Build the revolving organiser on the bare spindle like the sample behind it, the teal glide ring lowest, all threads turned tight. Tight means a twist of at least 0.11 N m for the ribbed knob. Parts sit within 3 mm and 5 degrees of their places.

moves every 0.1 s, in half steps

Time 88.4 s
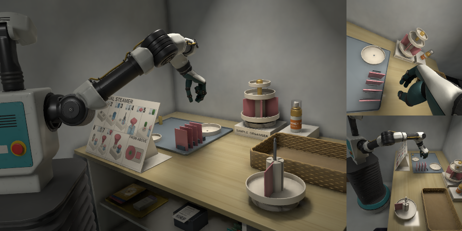C516 R513586605488599494590513541016t515531624i524562625m506562626r490540566l478539560e485519518

B499500531
B500500518
B500500507
hold
hold
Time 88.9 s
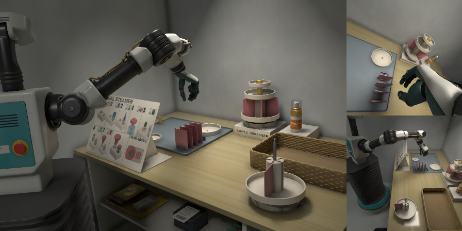C516 R508586612488599494588513545016t515531624i524562625m506562626r490540566l478539560e483519525

hold
hold
R499502501500498500500
R505528523503486497500
R510560546504474493500
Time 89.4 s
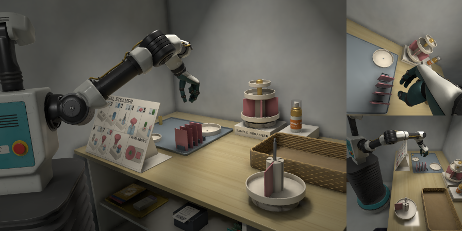C516 R508589614490599494586512550016t515531624i524562625m506562626r490540566l478539560e483520526

R511582558507466490500
R508588561509464489500
R504588557512464489500
R502582551512466489500
R499552531509478492500
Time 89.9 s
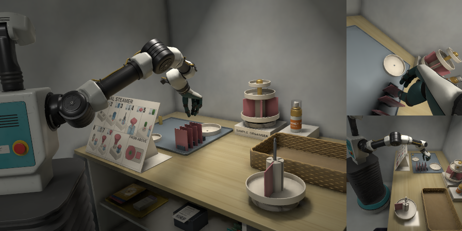C516 R511611629499600499569502572016t515531624i524562625m506562626r490540566l478539560e481528539

hold
R497498500
hold
hold
hold
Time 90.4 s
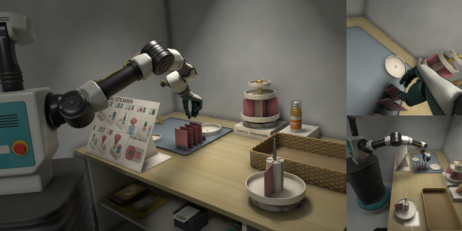C516 R511612630500600500568500574016t515531624i524562625m506562626r490540566l478539560e481529540

R497526497
R497552497500498500500
R499556496
R499536499
R497514497
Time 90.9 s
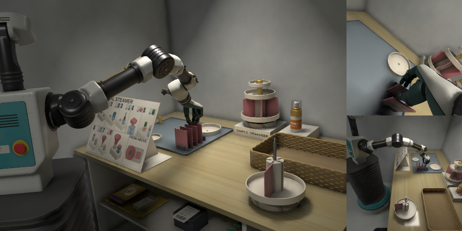C516 R511622630500600500567500574016t515531624i524562625m506562626r490540566l478539560e481533544

hold
hold
Rt500505500i498497500m499496500
Rt501509499i498493498m499493497
Rt501510499i498493498m499493497
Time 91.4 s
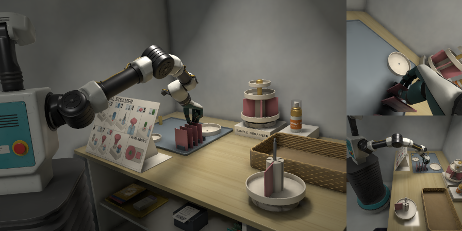C516 R511622630500600500567500574005t516537624i522557624m505557624r490540566l478539560e480533544

Rt501511498i499493498m499493497
Rt501511497i499494497m499493496
Rt501513495i499493497
Rt501516494i499493497m500493496
Ri499493497
Rm501493496
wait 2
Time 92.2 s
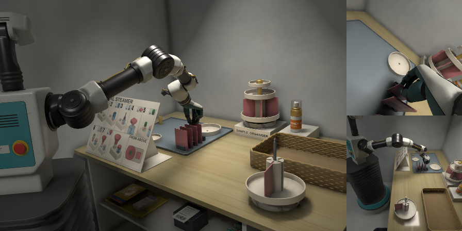C516 R511622630500600500567500574000t516541624i521555623m504555623r490540566l478539560e480533544

R497468497
R497436497
R503404497497504500500
R511394495496508501500
R523386495493514504500
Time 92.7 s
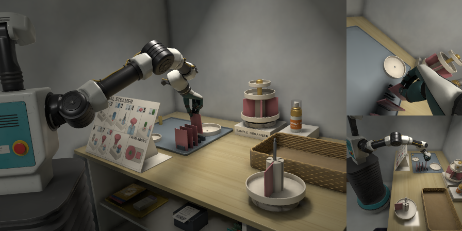C516 R512607630500600499569501572000t516541624i521555623m504554622r490540566l478539560e481528540

R531386492490518504500
R537384490489520505500
R536384488491518505500
R533382485494518506500
R532382484494518503500
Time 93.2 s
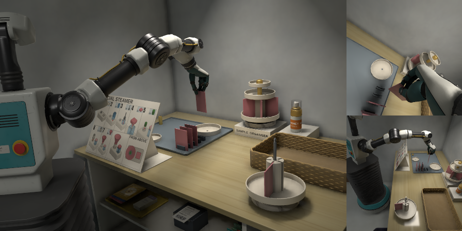C516 R521580628494600492579510561000t516541624i521555623m504554622r490540566l478539560e477522541

R529384481496518501500
R525390479497516500500
R515426483500510500500
R504468490
hold
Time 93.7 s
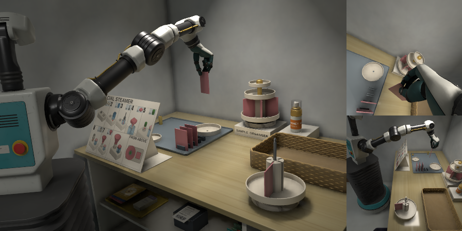C516 R526560624492599491585511552000t516541624i521555623m504554622r490540566l478539560e473520545

hold
hold
hold
B500500499
B498500492
B494499480
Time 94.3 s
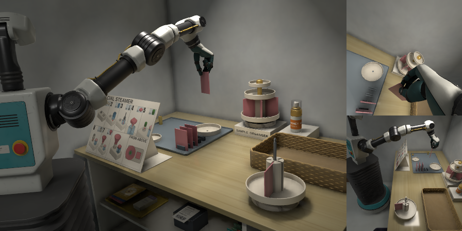C516 R527560624492599491585511552000t516541624i521555623m504554622r490540566l478539560e473520544

B489499464
B484499451
B481499440
B478499432
B477499427
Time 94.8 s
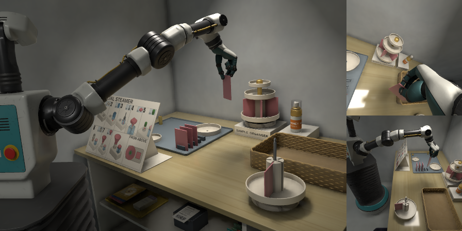C516 R550560583491599493593511535000t516541624i521555623m504554622r490540566l478539560e482520515

B477499425
B478499426
B480499433
B482499440
B485499453
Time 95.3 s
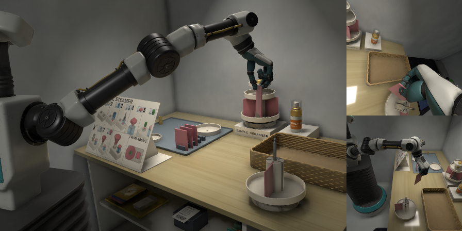C516 R568560523489599496599511510000t516541624i521555623m504554622r490540566l478539560e485520475

B489499466
B494500480
hold
hold
hold
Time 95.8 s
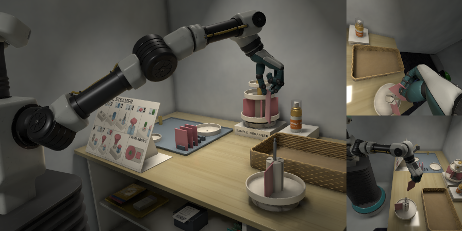C516 R570560507489599496599511503000t516541624i521555623m504554622r490540566l478539560e484520464

hold
hold
hold
hold
hold
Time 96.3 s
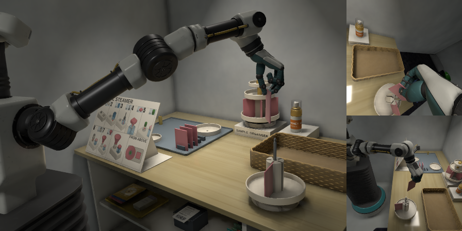C516 R570560507489599496599511503000t516541624i521555623m504554622r490540566l478539560e484520464

hold
R496520490504490496500
R495542483509480492500
R493562484509482495500
R495564491
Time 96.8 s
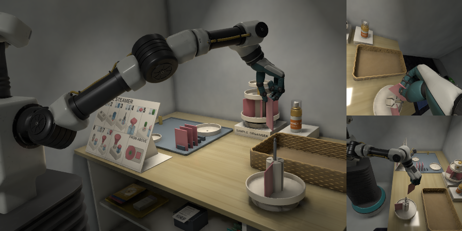C516 R570567505492600499599508513000t516541624i521555623m504554622r490540566l478539560e485520455

R494570500501498499500
R496570501
R496568501
R497564497
R496550496
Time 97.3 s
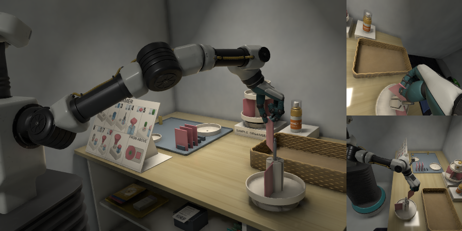C516 R570584506493600500599507514000t516541624i521555623m504554622r490540566l478539560e487525452

R494540497
R496546496
R497562494
R496574493
R496574493
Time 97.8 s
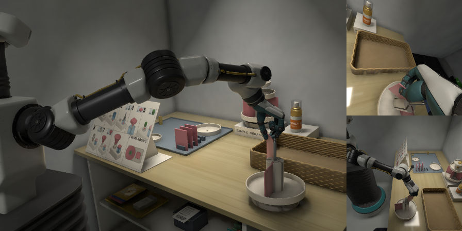C516 R570600505493600500599507514000t516541624i521555623m504554622r490540566l478539560e490530451

R496562493
R496550493501500499500
R494534494504500499500
R494526494506500500500
R496514496506500500500
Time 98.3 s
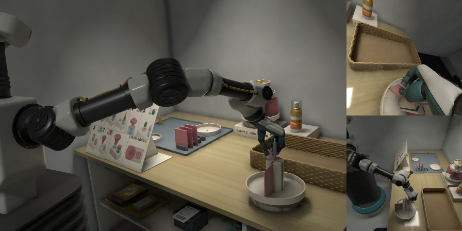C516 R570612504493600502599507514000t516541624i521555623m504554622r490540566l478539560e491535450

hold
hold
Rt501511496i500494498m501495498
Rt500504499i500498499m500498499
R496494498t500499500i500501500m500501500
R496490498t500497500i500503500m499503500
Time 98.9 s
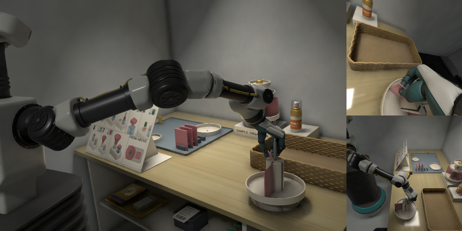C516 R570613504493600503599507514002t516539624i521557623m504555622r490540566l478539560e491536450

R496462498t500497500i500503500m500503500
R494432500
R490416504t500495500i500502501m501501501
R483426514499498499500t499495500i501501501m501503502
R462470536496494496500i502501501m502504502
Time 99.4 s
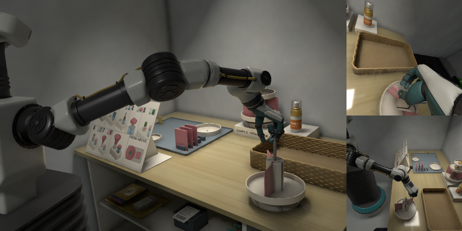C516 R569600505493600503599506514010t516534624i521560624m504558623r490540566l478539560e490531448

R442516561493490493500t499497500i502501501
R425544572495486491500i502502501m501503501
R419546572497484491500
R415542564500482494500
R417538555502482496500
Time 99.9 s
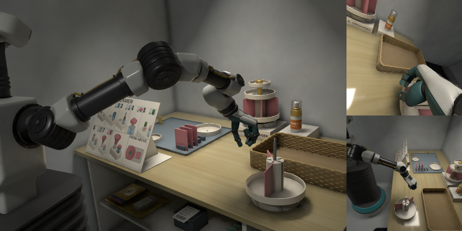C516 R551609522500600499596501527016t515531624i524562625m506562625r490540566l478539560e487525456

R443526533501488499500
R474510514
hold
hold
hold
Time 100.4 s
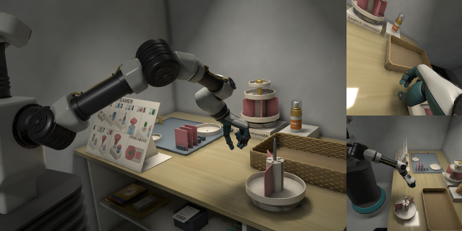C516 R546612525500600500595500530016t515531624i524562625m506562625r490540566l478539560e486523459

R496494498
B500500501
B502499508
B505497520
B508495535
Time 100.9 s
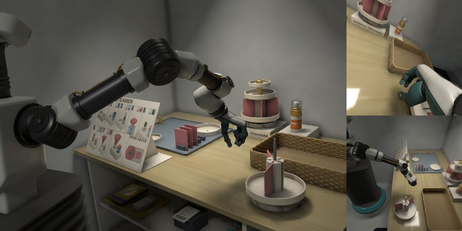C516 R545612532500600500594500534016t515531624i524562625m506562625r490540566l478539560e487523462

B511493549
B513492560
B515491569
B517491574
B517491574
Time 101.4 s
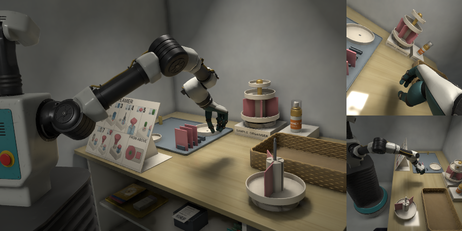C516 R534612573500600500585500553016t515531624i524562625m506562625r490540566l478539560e492523494

B516491572
B515491567
B514492559
B511494548
B507496535
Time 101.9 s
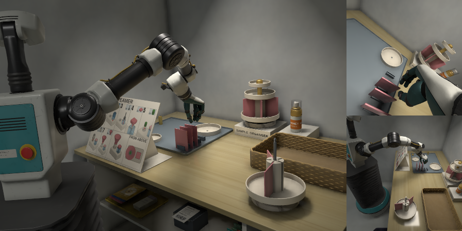C516 R511612616500600499569500572016t515531624i524562625m506562625r490540566l478539560e490523527

B504497520
hold
hold
hold
hold
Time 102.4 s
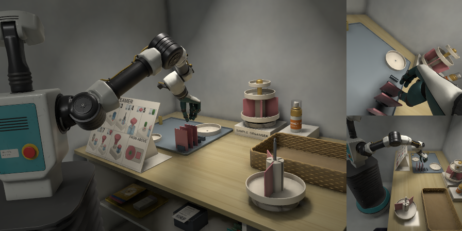C516 R508612619500600500568500574016t515531624i524562625m506562625r490540566l478539560e489523531

hold
R500526500
R501552501
R503558500
R500538500
